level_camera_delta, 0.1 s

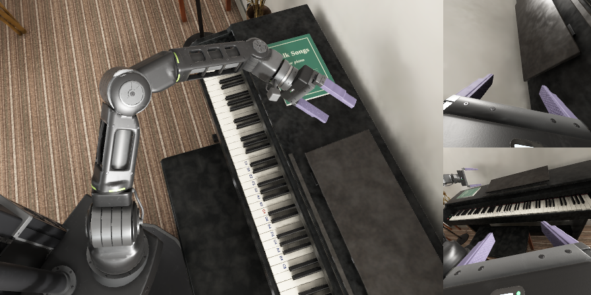R -151 804 -175, 68 51 53, 57 8 -82, 110. L 275 816 468, 84 35 -42, -32 94 15, 110. Camera 1762, -3 91 41, 100 3 0

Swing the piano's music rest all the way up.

R500500500 L528514488499503497500
